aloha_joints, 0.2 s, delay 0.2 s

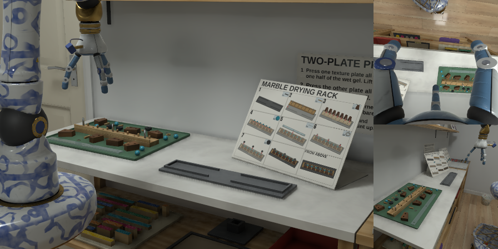R joints -30 3 12 104 -1 73 -47, 335 251 317, 0 0 -100, 0 100 0, 142, tips 0 -82 147, 71 41 147, -71 41 147. Torso joints 533. Base. Camera -231 -1175 597, 51 82 -26, 85 -53 -1
[-0.529, 0.047, 0.217, 1.819, -0.010, 1.277, -0.821, 1.00, 0.000, -0.082, 0.147, 0.071, 0.041, 0.147, -0.071, 0.041, 0.147, 0.533, 0.000, 0.000, 0.000]

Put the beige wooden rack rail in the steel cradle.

[-0.530, 0.052, 0.218, 1.815, -0.012, 1.276, -0.820, 1.00, 0.000, -0.082, 0.147, 0.071, 0.041, 0.147, -0.071, 0.041, 0.147, 0.533, 0.005, 0.005, 0.010]
